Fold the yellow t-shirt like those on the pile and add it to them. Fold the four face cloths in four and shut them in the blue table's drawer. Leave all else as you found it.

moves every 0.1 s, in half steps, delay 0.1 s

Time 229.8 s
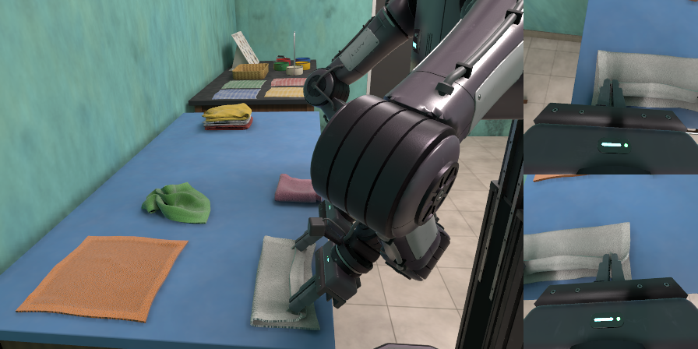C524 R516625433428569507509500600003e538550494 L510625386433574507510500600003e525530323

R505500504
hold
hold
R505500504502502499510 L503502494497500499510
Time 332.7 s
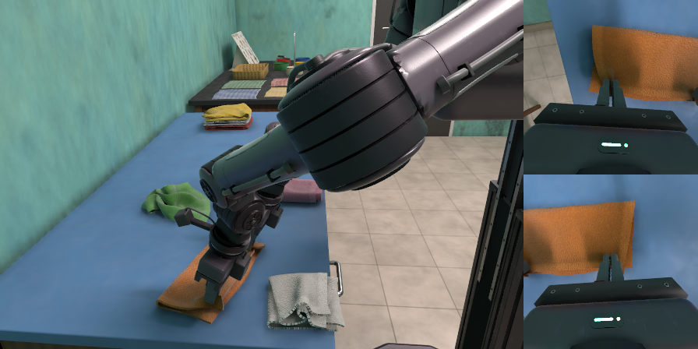C524 R487625434469594512536500593002e562567492 L471625394469594512535500594005e519521325

R508500498 L507498501
R516500496500500500516 L512500498498500501513
R515500503 L508500493
R508498510501500502530 L501498490500500500527
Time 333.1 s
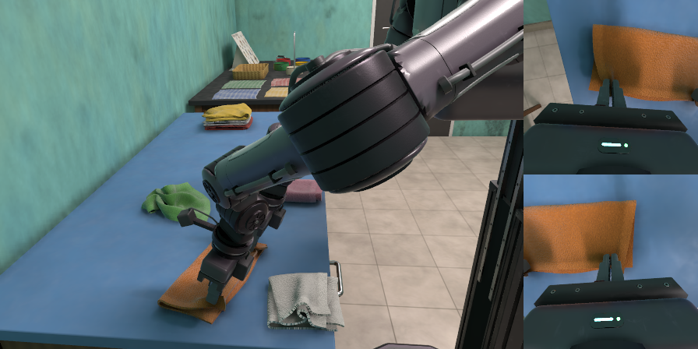C524 R490625434469594512535500594002e563567493 L473625393468594511535500594005e519521324

R505498513 L496498489
R506498515 L496498489
L498498492
R503496505 L501496497
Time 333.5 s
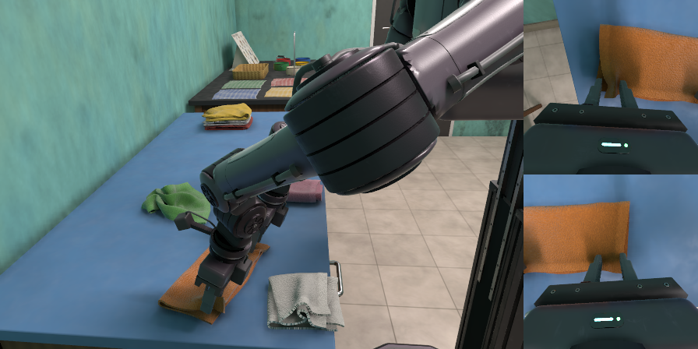C524 R490625437468594513535499594032e564567495 L472625391468594512535500594032e520520323

R502482503 L501488502
R502464508498498501500 L501480502
R501454518 L503474501
R499452528500496500500 L504470503
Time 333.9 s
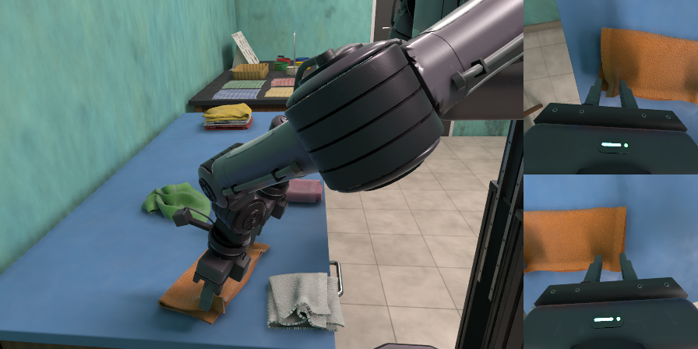C524 R490618439468594512535500594032e568569493 L472622391468594512535500594032e520519322

R496452539 L503468505498506501500
R495452549501498502500 L503466510498512501500
R494456556501498502500 L505466513497518499500e492480502
R492460564501496502500 L507466517497524499500e490476503
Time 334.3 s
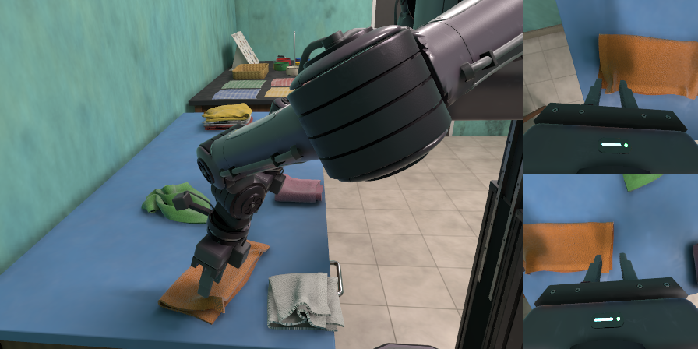C524 R489608448467594511532501595032e576572488 L472615392469594513543501590032e520515321

R491464571 L505466522497528499500
R492466576501496502500 L506466527496528497500
R491470578e505502468 L507470533496530497500
R490474581501498502500e496500468 L508474539496530497503
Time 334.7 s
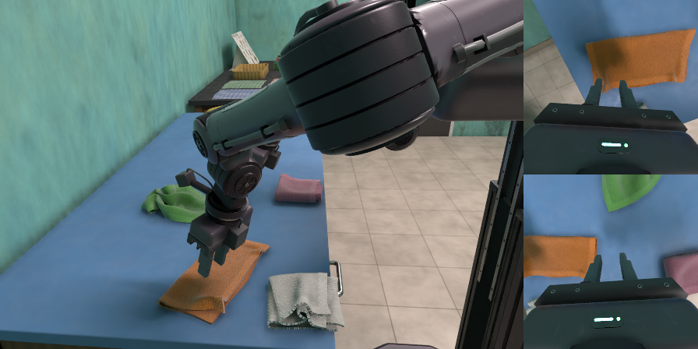C524 R486601465466593510529501596032e581573480 L473608398474595518562502579032e518511322

R491478578503496501500 L507478542497530499500
R492482580503496501500 L508482544497532499500
R491484578501498502500 L509484545496532497500
R492484576501498502500 L511488549496532497504
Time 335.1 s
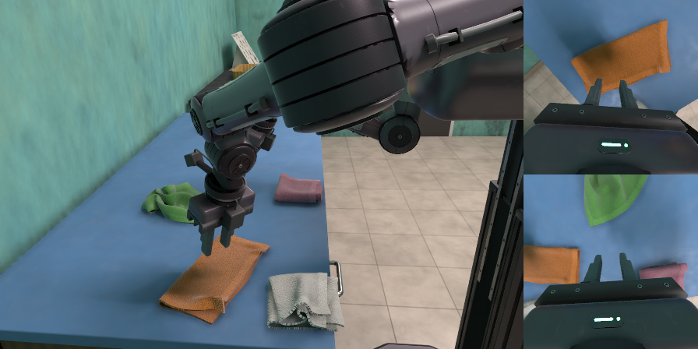C524 R484597482465593510527500596032e579573474 L475604407480596521579503562032e514509328

R491486571501496502500e483496494 L511494549497534499500
R492488568e481496499 L510498547497534499506
R494490563501498502500e476496502 L510500547496532500500
R493490557501498502500e472494504 L510504547496532500500
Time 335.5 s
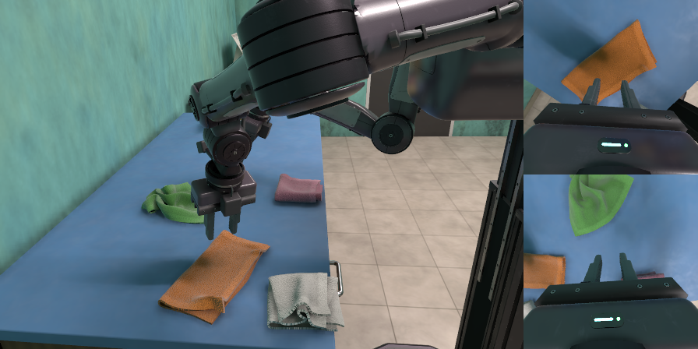C524 R482595497464593509524500597032e575572472 L477603418486596522592504540038e509509337

R493492550e476494506 L509508545496532497500
R495492541 L508508544496532497500
R499496523 L510510543497532499500
R501496506501498502500 L511512540497530499504
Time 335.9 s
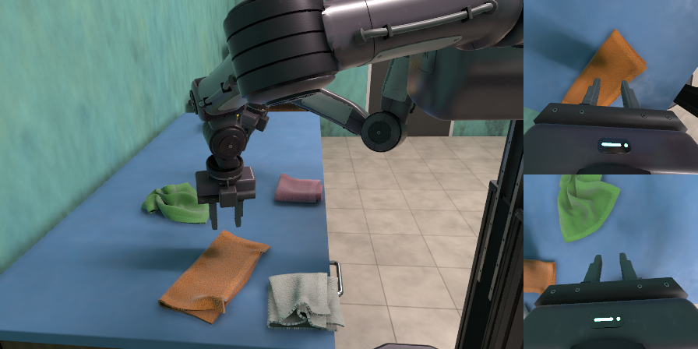C524 R480594506463593508524501597032e571571472 L478605428493597522599503516038e506509348

L510514538497530499500e488500557
R503498498500500500500 L507516537497528499500
L507516533497526499500
L508518530497526499500
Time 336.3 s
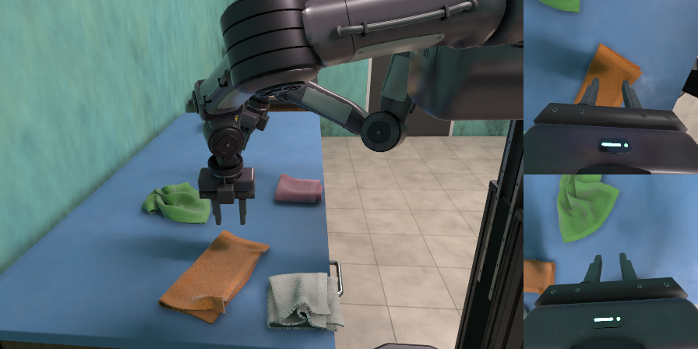C524 R480594506463593508523501597032e571571472 L479609436499598521600502494042e504509359

L506518527497526499500
L506518527497524499500
L505516522497522499500
L506516519497520499500
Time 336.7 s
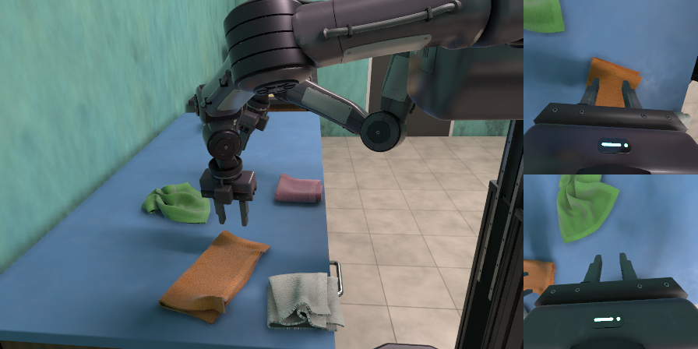C524 R480594506463593508523500597032e571571472 L480614442504598518597501475042e504511369

L504516516500516500500
L502514512500514500500
L501506506
L503500501500502500500
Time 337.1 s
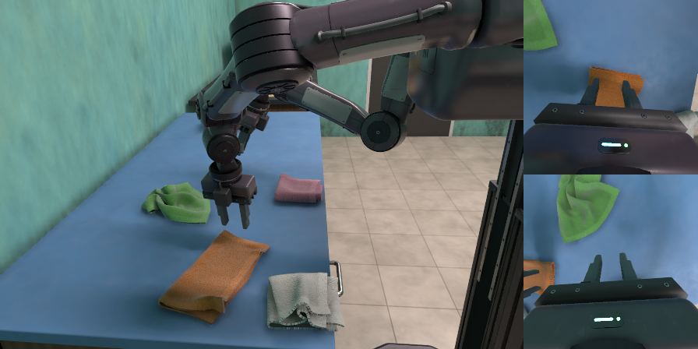C524 R480594506463593508523500597032e571571472 L481617446506598517594500465042e505512374

hold
hold
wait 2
R501496497 L503500496
hold
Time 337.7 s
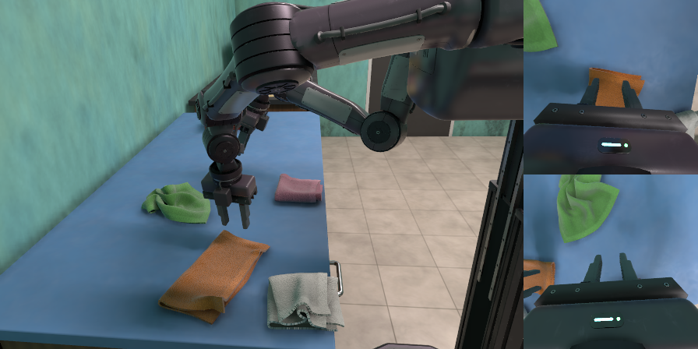C524 R480594506463593508523501597032e571571472 L481617445506598517594500465042e505512374

hold
hold
L508506493500502500500
L511512491500504500503
L514518488500504500500
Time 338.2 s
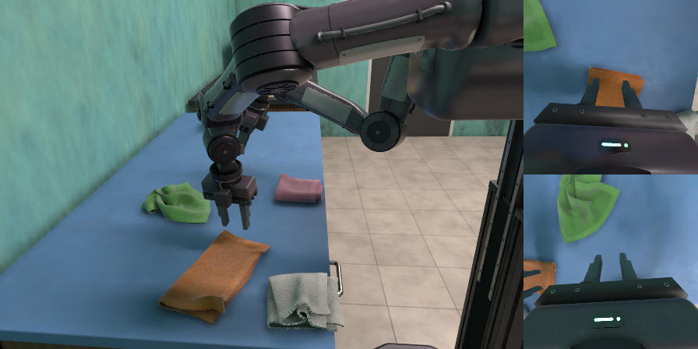C524 R480594506463593508523501597032e571571472 L482618445506598517593500464042e505513373

L514518488
L514518488498504501500
L510514490
L509508495500502500500
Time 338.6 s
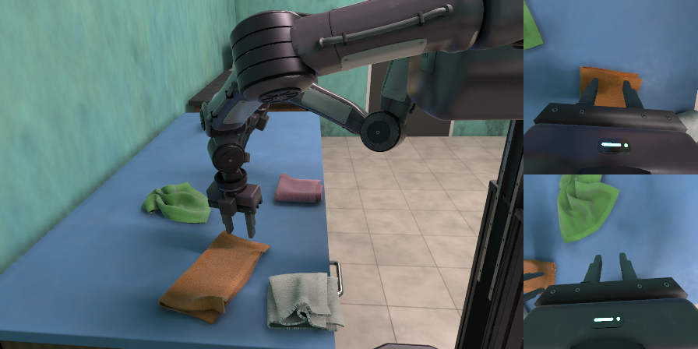C524 R480594506463593508523501597032e571571472 L484622442506599516592500462045e505515373

hold
hold
L501498497
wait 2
L502504499
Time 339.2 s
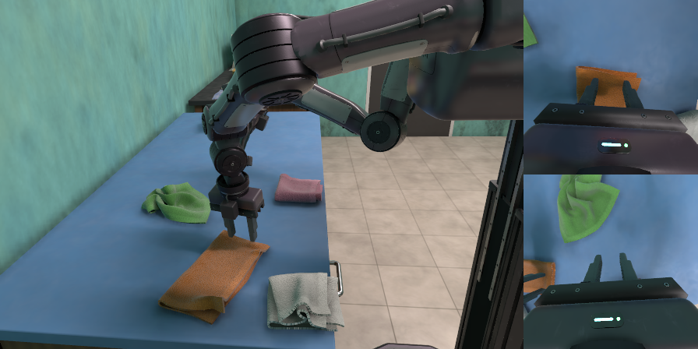C524 R480594506463593508523501597032e571571472 L484623442507599516592500461045e505515372

L502512499
L503518498
L501520497
L502518499
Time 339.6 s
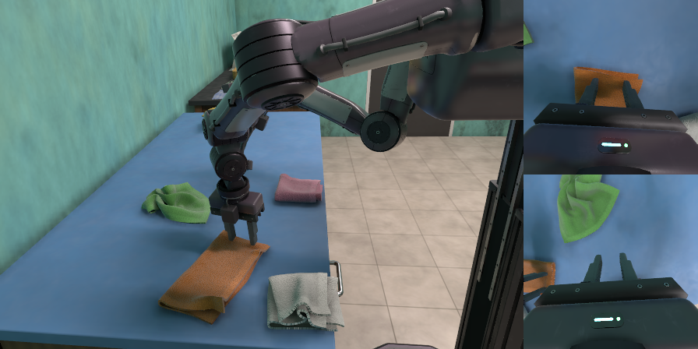C524 R480594506463593508523501597032e571571472 L484627442507599516592500461045e506517374

L503512498500500500497
L503506498500500500496
L502506499500500500508
hold
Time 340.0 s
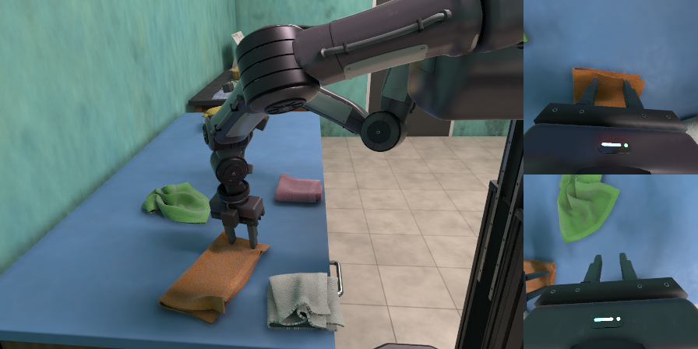C524 R480594506463593508523500597032e571571472 L484628442507599516592500461045e506518374

L503504498
hold
L503504496500500500503
hold
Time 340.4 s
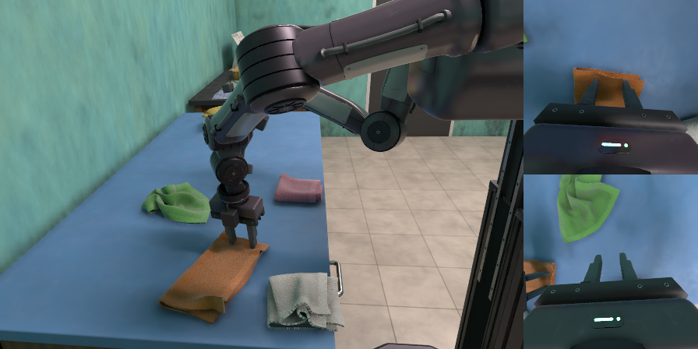C524 R480594506463593508523501597032e571571472 L484628442507599516592500461044e506518374

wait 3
L503504496500500500490
L503504496500500500490
L503506496500500500490
hold
hold
L503504498500500500504
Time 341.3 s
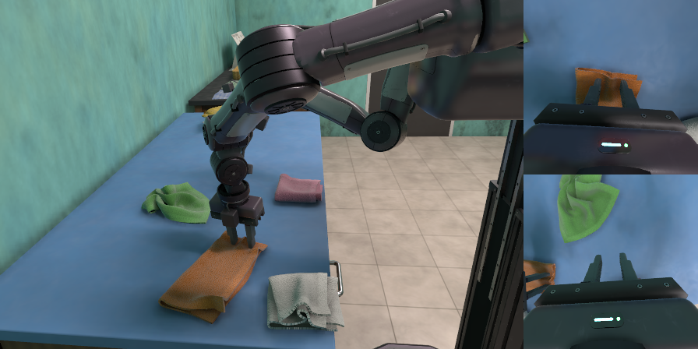C524 R480594506463593508523501597032e571571472 L484628442507599516592500461034e506518374

L503504498500500500496
L503506496
hold
hold
L503504496500500500490
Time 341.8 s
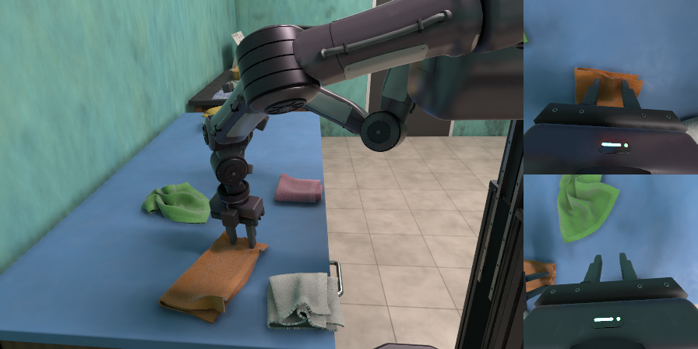C524 R480594506463593508523501597032e571571472 L484628442506599516592500461037e506518374

L503506496
L503506496500500500503
hold
L503506496500500500496
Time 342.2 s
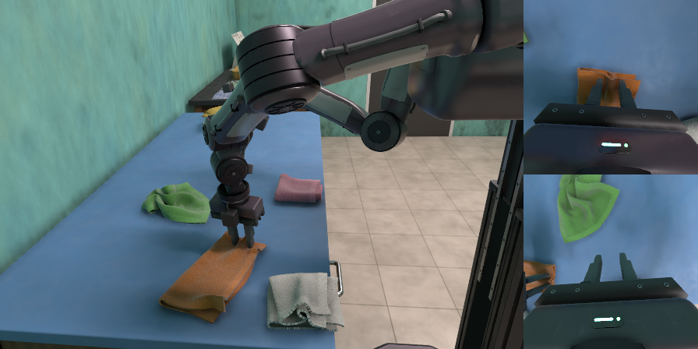C524 R480594506463593508523501597032e571571472 L484628442506599516592500461028e506518374

hold
hold
hold
hold
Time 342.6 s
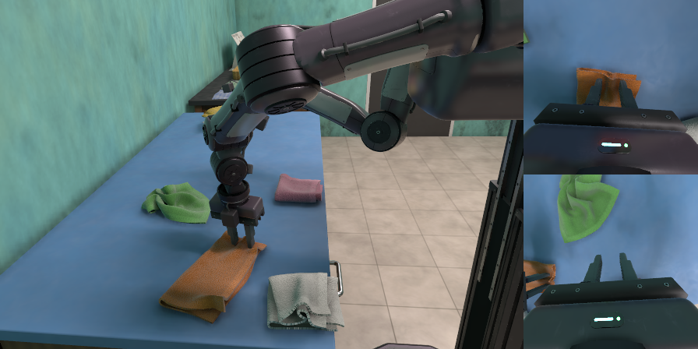C524 R480594506463593508523501597032e571571472 L484628442506598516592500461025e506518374

hold
L503506496500500500490
L503506496500500500490
L503506496500500500503
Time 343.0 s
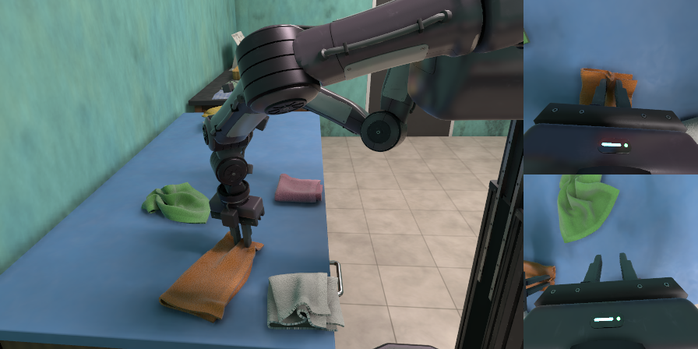C524 R480594506463593508523501597032e571571472 L484628442506598516592500461016e506518374

hold
L503506496500500500495
L503506496500500500491
L504506495500498500491
L504506495500498500491
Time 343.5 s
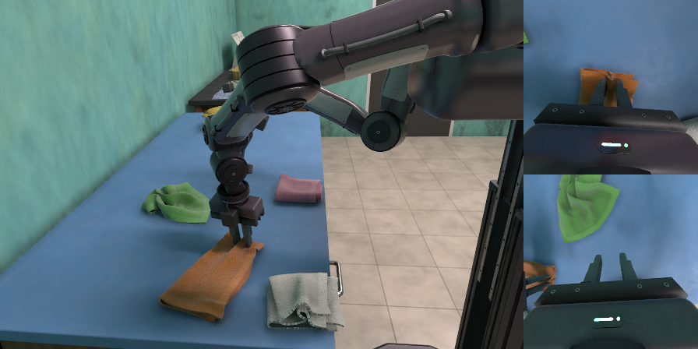C524 R480594506463593508523501597032e571571472 L484628442506598516592501461019e506518374

hold
hold
L503506496499500498494
L503506496499500498494
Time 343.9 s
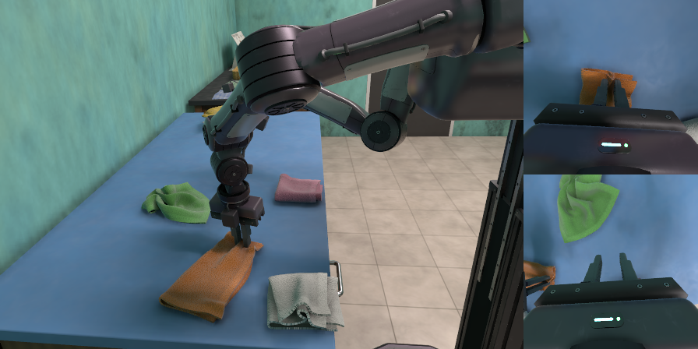C524 R480594506463593508523501597032e571571472 L484628442506598517592501462012e506519374

L503506498498500501494
hold
hold
L504504495
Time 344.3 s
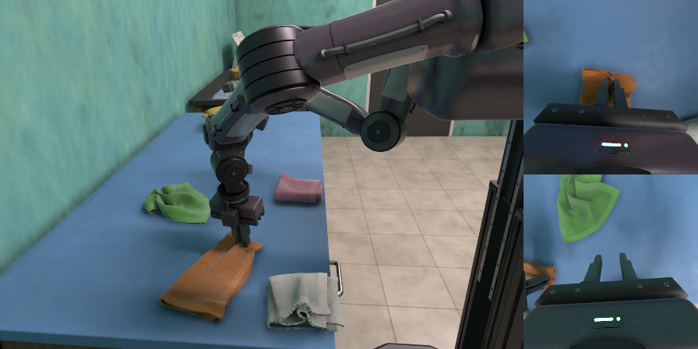C524 R480594506463593508523501597032e571571472 L484628442506599516592500462008e506519374

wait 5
L503506496
hold
hold
hold
hold
L501494493505500497500
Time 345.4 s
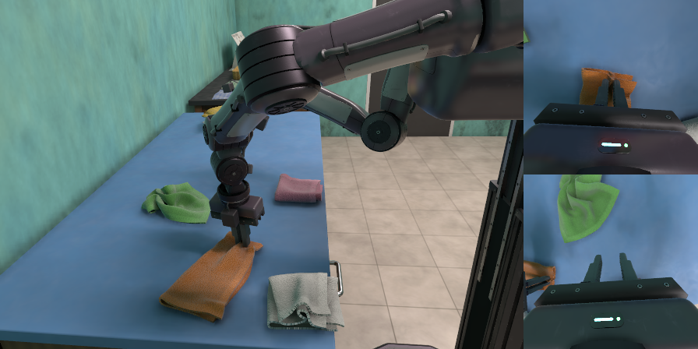C524 R480594506463593508523501597032e571571472 L484628442506599516592500462008e506519374

L499488487510502494500
L497482483513502495500
L495476482515500494500
L494472481518500492500
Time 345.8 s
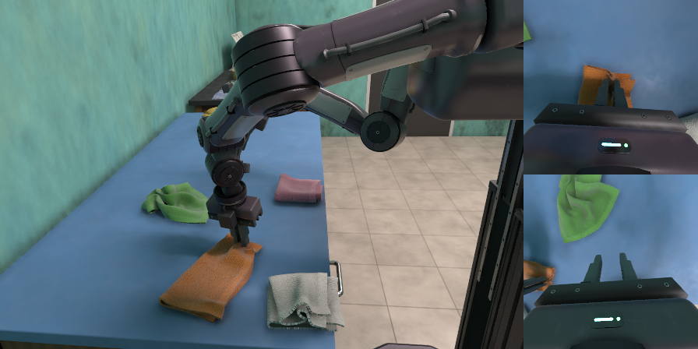C524 R480594506463593508523501597032e571571472 L484625440510597523592500461008e505517366

L495470478520502491500
L493466479520502491500
L492466477520502491500
L491466475522502490500
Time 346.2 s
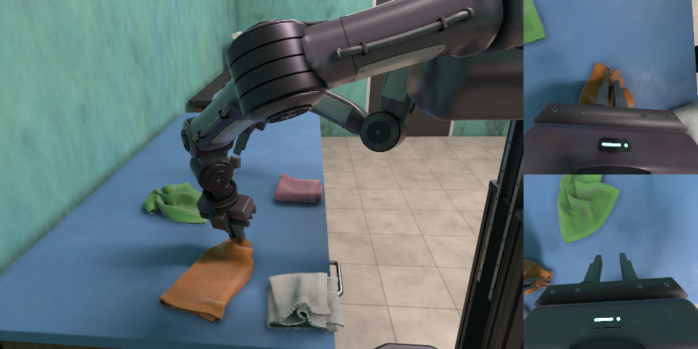C524 R480594506463593508523501597032e571571472 L482618436516591537592500460008e506516354

L492464473524500489500
L491462471526500490500
L490464469528500489500
L489468467527500487500
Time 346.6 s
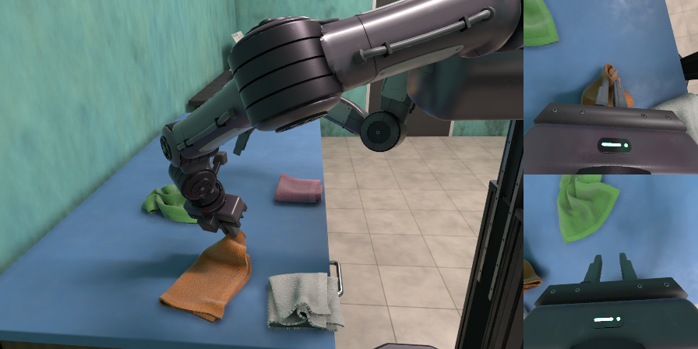C524 R480594506463593508523500597032e571571472 L479611430523581553592501460008e509515342

L487470468527500487500
L488474470528500489500
L489480467526500490500
L489488467520502491500
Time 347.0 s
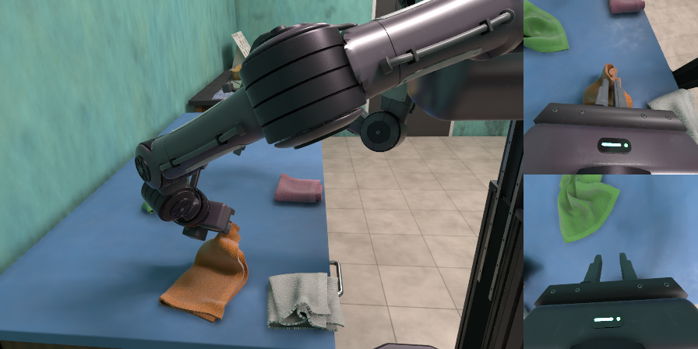C524 R480594506463593508523500597032e571571472 L476605422530566569592500460008e512517336

L490494469516502491500
L491500471512500493500
L492504473510500497500
L492504477508500498500
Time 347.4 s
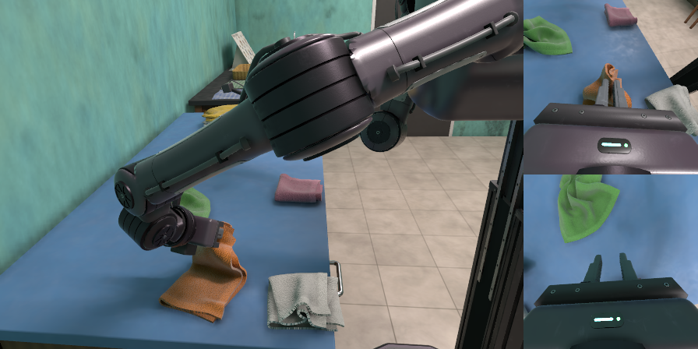C524 R480594506463593508523500597032e571571472 L473604416533556576591500460008e512519336

L494504481505500497500
L497502490503500498500
L501500497
hold
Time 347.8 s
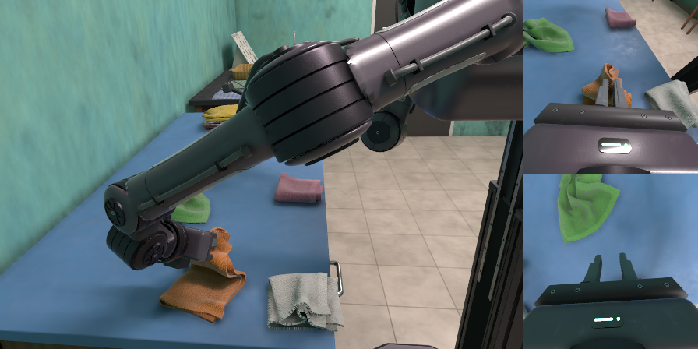C524 R480594505463593508523500597032e571571472 L471605412534553578591500460008e512520337

hold
hold
L503498501
L504498503
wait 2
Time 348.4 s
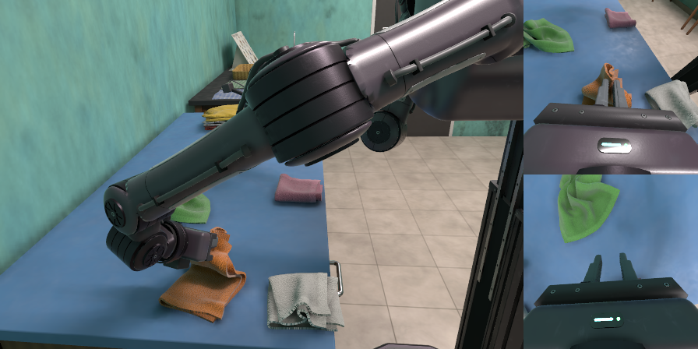C524 R480594505463593508523500597032e571571472 L472605412534553578591500460008e512520337

L503498501
hold
L503500501
L503506501503500498500
L504512503508500498500
L504518503508500498500
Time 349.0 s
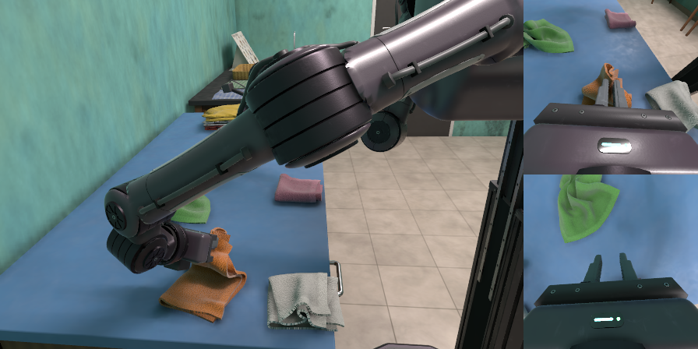C524 R480594506463593508523500597032e571571472 L472607413535550579591500460008e512522338

L504520503509500495500
L504518503509500495500
L503514501508498498500
L504508500
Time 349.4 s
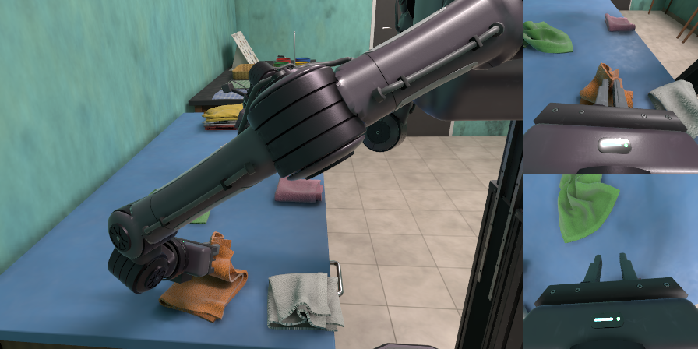C524 R480594506463593508523500597032e571571472 L472611413536544582592500460008e512527343

hold
hold
L501498497500500500516
L498498492500500500524
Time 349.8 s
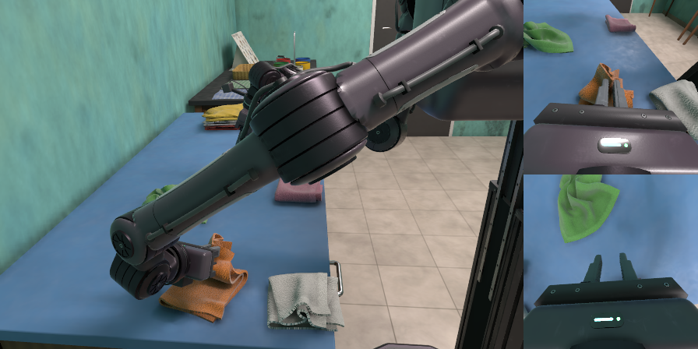C524 R480594505463593508523500597032e571571472 L472611413536544583592500460008e512527343

L496494484
L494490481498500501500
L495490482493500504500
L498490488487500505500
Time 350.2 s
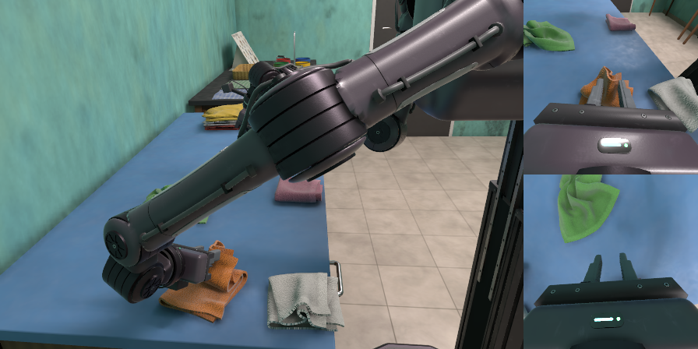C524 R480594505463593508523500597032e571571472 L470610409535546582592500460032e512525341

L499486489482500508500
L500484491478502510500
L499482489476502511500
L500482491474500510500
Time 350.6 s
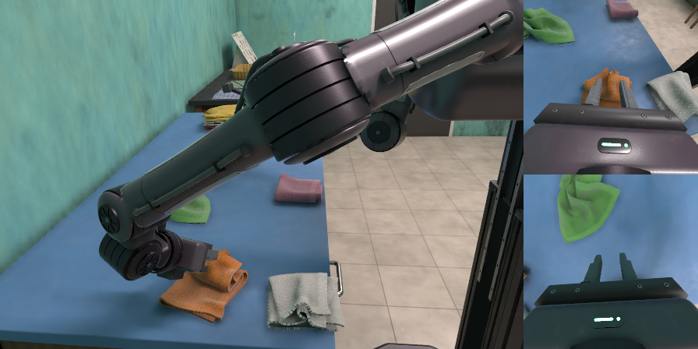C524 R480594505463593508523500597032e571571472 L469607407532560573592500460032e512518336

L500480496472500511500
L502478499473500513494e492454493
L505480504471500514500e488456500
L508482510468500513489
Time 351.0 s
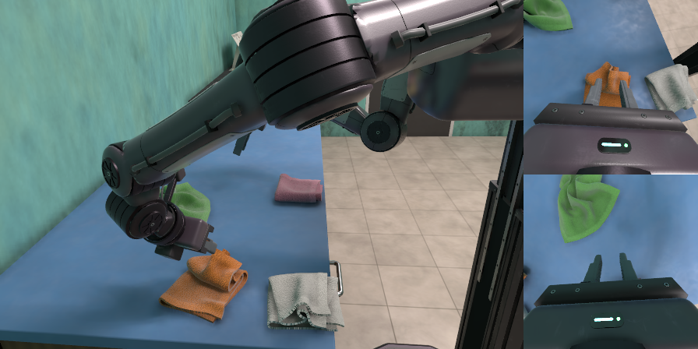C524 R480594505463593508523500597032e571571472 L469603406525577558592500460027e511508333

L508486514470500512500
L508490514470500512495
L509494516471500514500
L509494516473500513497
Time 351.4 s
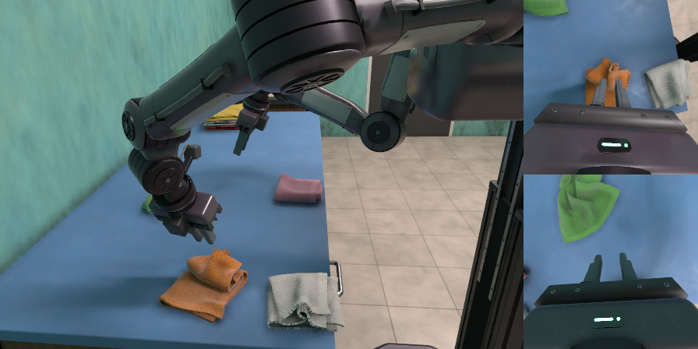C524 R480594506463593508523500597032e571571472 L470601409517591539592500460016e509502337

L510496513475502509500
L508496514478502510497
L507498512480500509500
L508498510483500507500
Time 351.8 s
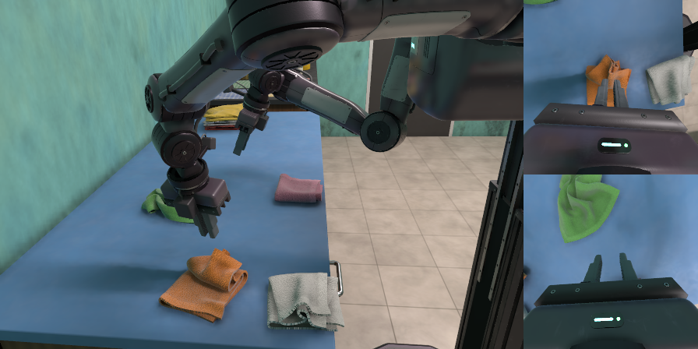C524 R480594506463593508523500597032e571571472 L471601412510597523592500460010e506499344

hold
L503498501
hold
L502498499500500500500
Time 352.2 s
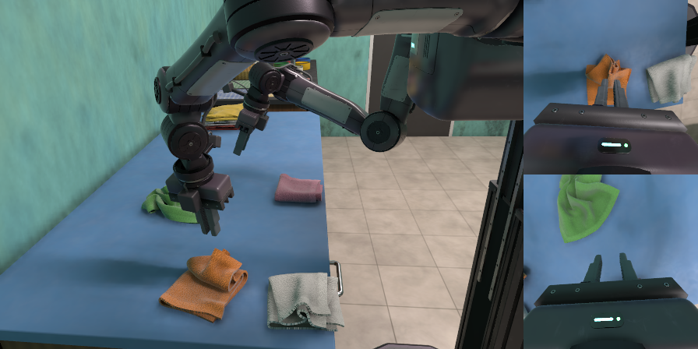C524 R480594506463593508523500597032e571571471 L472601413509598519592500460010e506498346

L503498501498500501500
L507498512495500503500
L513500523491500505500
L515502531488500507500
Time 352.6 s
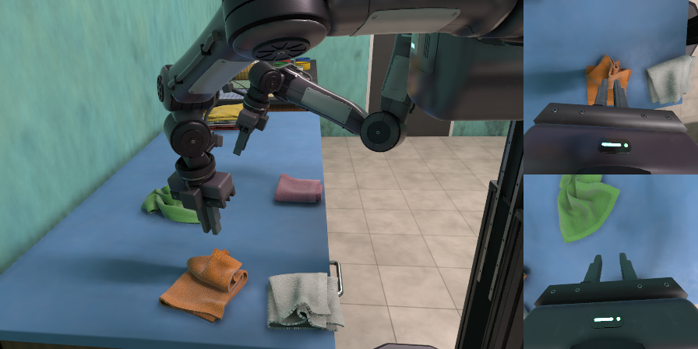C524 R480594505463593508523500597032e571571471 L473601416507599515592500460010e505498349

L518504536485500506500
L520508539482500508500
L521514541480500509500
L521522541480500509500
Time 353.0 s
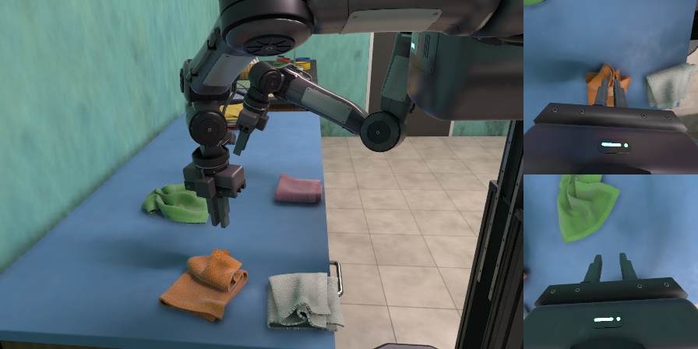C524 R480594506463593508523500597032e571571472 L477603424501600502592500460010e503499363

L519530538480500509500e504516589
Re499500510 L515538531481500511500e510520588
L511542524481500511500
L511546517480500509500
